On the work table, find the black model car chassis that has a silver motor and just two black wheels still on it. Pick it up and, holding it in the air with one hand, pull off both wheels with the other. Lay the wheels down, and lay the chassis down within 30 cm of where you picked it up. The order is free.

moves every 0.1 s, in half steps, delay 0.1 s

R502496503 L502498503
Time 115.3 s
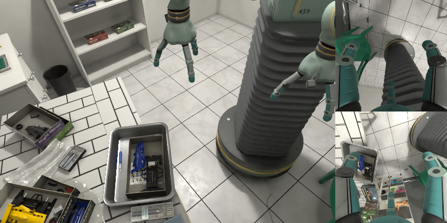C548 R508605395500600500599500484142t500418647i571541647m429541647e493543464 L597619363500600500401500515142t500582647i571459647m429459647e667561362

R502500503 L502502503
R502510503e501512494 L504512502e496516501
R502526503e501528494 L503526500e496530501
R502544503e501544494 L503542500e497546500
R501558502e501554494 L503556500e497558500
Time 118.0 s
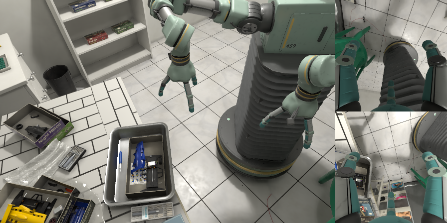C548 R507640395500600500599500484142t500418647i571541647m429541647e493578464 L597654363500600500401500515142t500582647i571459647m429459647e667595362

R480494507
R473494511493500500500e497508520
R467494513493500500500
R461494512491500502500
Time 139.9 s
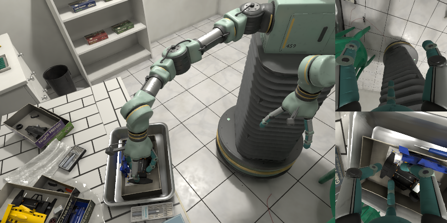C548 R467672335489594469510532594048t500468647i528516647m472516646e505615417 L597654363500600500401500515142t500582647i571459647m429459647e667595362

R504510505
R504508505i500500499
R502506503
hold
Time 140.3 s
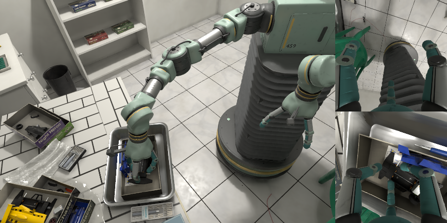C548 R467674335489594469509532594048t500468647i528516647m472516646e505616417 L597654363500600500401500515142t500582647i571459647m429459647e667595362

Ri501501500
hold
hold
Rt500505500i497498500m504498500
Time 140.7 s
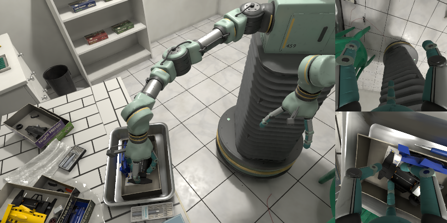C548 R467674335489595469509532594048t500468647i528516646m472516646e505617417 L597654363500600500401500515142t500582647i571459647m429459647e667595362

hold
Rt500505500
R502496503t500501499
Rt500504498i493496498m507497498
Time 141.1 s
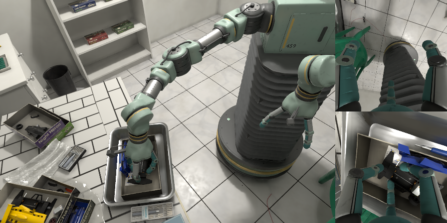C548 R467674335489595469509532594043t500473647i527515646m473514647e505617417 L597654363500600500401500515142t500582647i571459647m429459647e667595362

Rt500508496i487493495m513493495
Rt500510496i484492493m516492493
hold
Ri485495495
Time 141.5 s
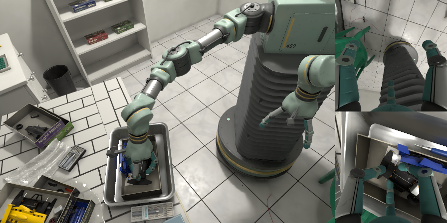C548 R467675335489595469509532594034t500480643i526511645m475510645e505617417 L596654363500600500401500515142t500582647i571459647m429459647e667595362

Rt500501500
hold
hold
hold
